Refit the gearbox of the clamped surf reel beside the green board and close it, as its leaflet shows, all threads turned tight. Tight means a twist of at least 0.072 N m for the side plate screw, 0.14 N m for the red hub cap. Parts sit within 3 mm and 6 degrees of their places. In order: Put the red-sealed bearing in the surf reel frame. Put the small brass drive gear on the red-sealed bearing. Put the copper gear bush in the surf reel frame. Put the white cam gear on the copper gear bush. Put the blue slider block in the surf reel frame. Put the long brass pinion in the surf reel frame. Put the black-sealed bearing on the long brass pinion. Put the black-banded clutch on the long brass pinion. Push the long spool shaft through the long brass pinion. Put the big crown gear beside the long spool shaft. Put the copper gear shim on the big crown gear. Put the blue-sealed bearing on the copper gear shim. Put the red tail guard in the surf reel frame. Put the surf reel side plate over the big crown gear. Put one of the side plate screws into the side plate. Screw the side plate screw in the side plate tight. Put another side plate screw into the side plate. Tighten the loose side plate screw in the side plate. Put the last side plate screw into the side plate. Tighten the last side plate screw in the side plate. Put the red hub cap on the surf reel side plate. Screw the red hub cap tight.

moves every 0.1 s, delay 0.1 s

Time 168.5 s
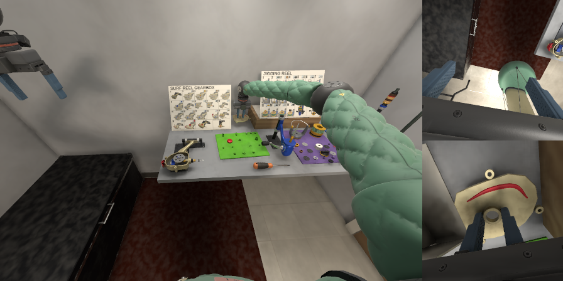C542 R556646473501600501600499502027e608558365 L368554359500600500600500506110e309535256 E496541

R504492446
R503492450499502501500e542481477
R502491452499513501500e536479478
R500490453499525500500
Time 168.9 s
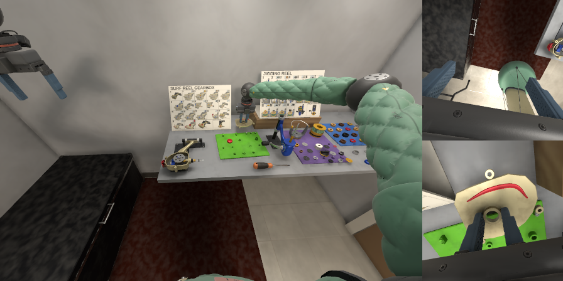C542 R557641451500600501600500501027e628550356 L368555360500600500600500506110e309535256 E496541

R495490453499533500500
R489490453499536500500
R482493457499537500500
R475494460499538500500e505484494
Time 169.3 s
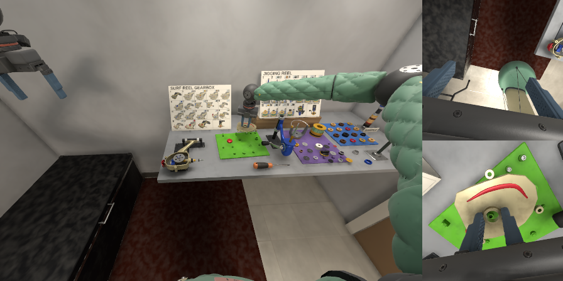C542 R555636432500600500592500460027e638543348 L368554360500600500600500506110e309535257 E496541

R467496464500538500500e496483500
R461496469500537500500
R455499472499537500500
R453499475499537501500
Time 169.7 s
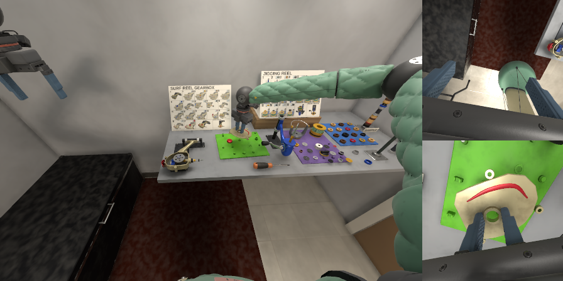C542 R541633416501600501558500418027e637537348 L368554360500600500600500506110e309535257 E496541

R451500475500537501500e474490514
R450499475500537500500e470487515
R451499476500536500500e468488515
R450500475499537500500e466490515
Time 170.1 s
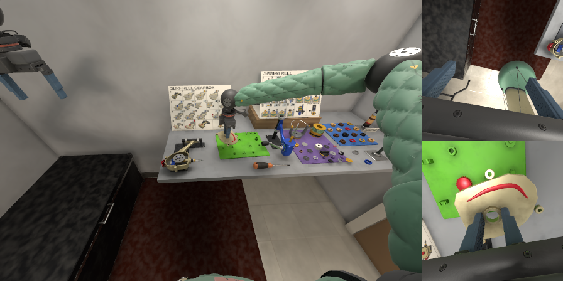C542 R521632406501600500510500400027e626534354 L368554360500600500600500506110e309535257 E496541

R451500475499537501500e465490514
R451500476500536501500e461489514
R452499477500536500500
R450499475500537500500
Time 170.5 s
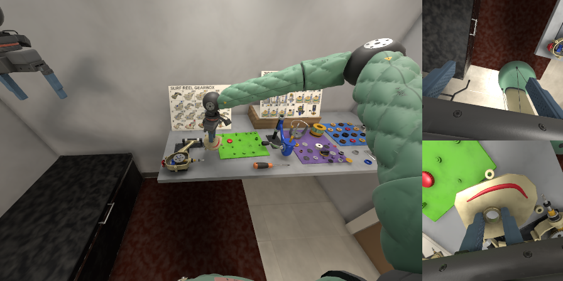C542 R501631395500600499459500409027e611530361 L368554360500600500600500506110e309535257 E496541

R450499475500537500500
R451500476500536500500e455489510
R452499477500535501500e454489508
R452500476500536501500e453488506
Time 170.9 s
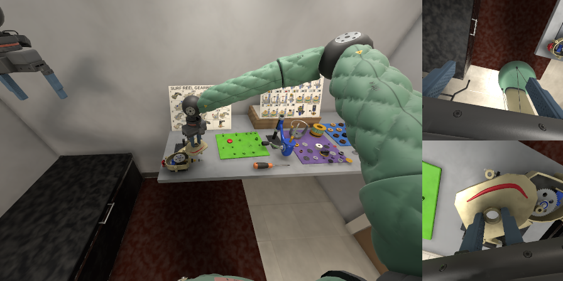C542 R480631385500600500419500441027e594527366 L368555360500600500600500506110e309535257 E496541

R459507480499534501500
R468514484499532500500
R482519491500524500500
R493520497500514501500
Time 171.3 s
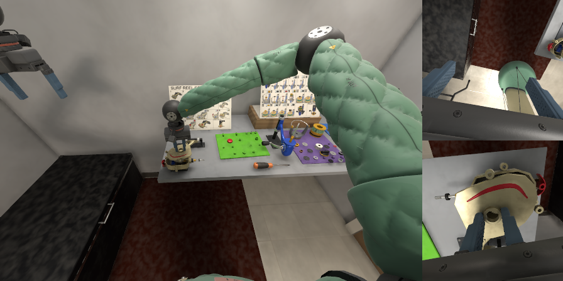C542 R463632376500600499401500486027e577525369 L368554360500600500600500506110e310535257 E496541

R500514501500506501500
hold
hold
hold
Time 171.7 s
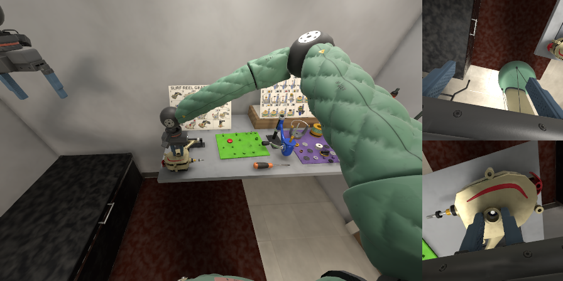C542 R461638375499600500400499499027e573527370 L368554360500600500600500506110e309535257 E496541

hold
hold
hold
R500501501
hold
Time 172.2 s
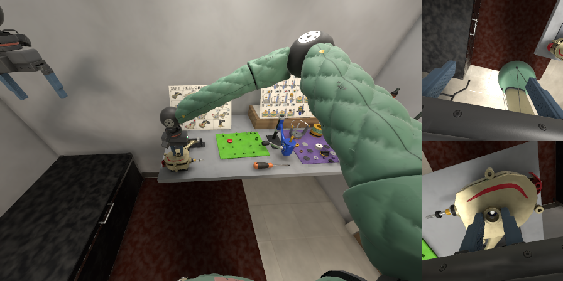C542 R461638375499600500400499499027e573527370 L368554360500600500600500506110e309535257 E496541

hold
R501501502
hold
R501503501
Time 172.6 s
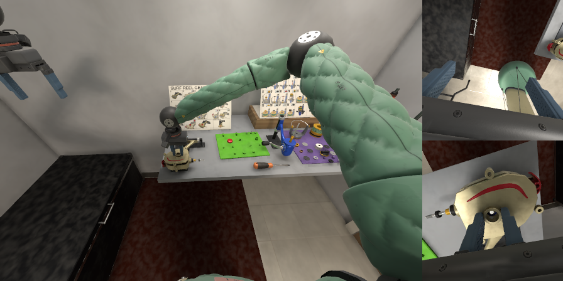C542 R460637376499600500400499499027e573527370 L368554360500600500600500506110e309535257 E496541

R501506501
R501508501
R501508501
R501507500
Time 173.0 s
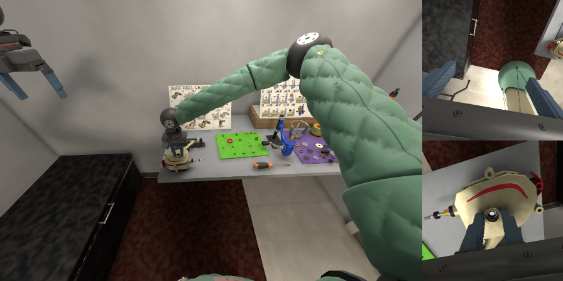C542 R460639376499600500400499499027e573528370 L368554360500600500600500506110e309535257 E496541

R501505501
R501505501
R502506501
R501507500
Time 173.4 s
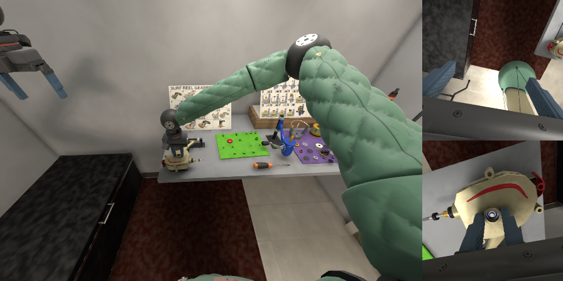C542 R460640376499600500400499499027e573529370 L368554360500600500600500506110e309535257 E496541

hold
hold
hold
hold
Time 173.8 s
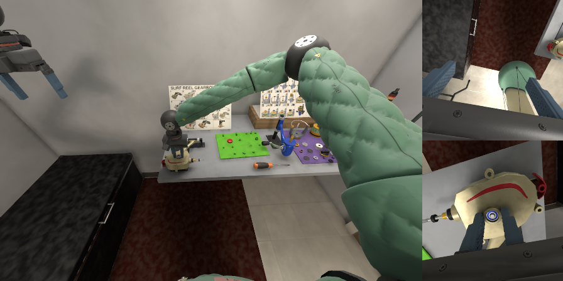C542 R461641375499600500400499499027e573530370 L368554360500600500600500506110e309535257 E496541

R502502502500500500510
R502502502500500500508
hold
R501502501
R500498501
